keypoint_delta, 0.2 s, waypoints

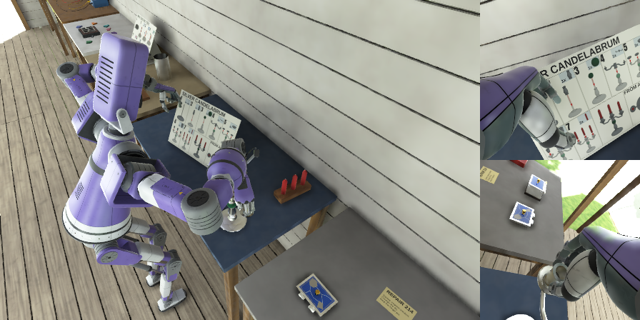R 17 833 615, 1 100 0, 25 0 -97, 22, tips 15 28 124, 24 66 125, 5 65 125, -10 43 56. L -334 782 1182, 22 94 -26, -77 1 -64, 37, tips 15 -11 124, 15 -82 125, 6 -44 74, -10 -40 66. Base. Camera 1035, -1 70 72, 100 1 0

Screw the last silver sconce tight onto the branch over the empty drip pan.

R500500500503500485497500515t503521493i499490497m500492497r500499501 L500500500t500500500i500500500m500500500r500499499 B500500500
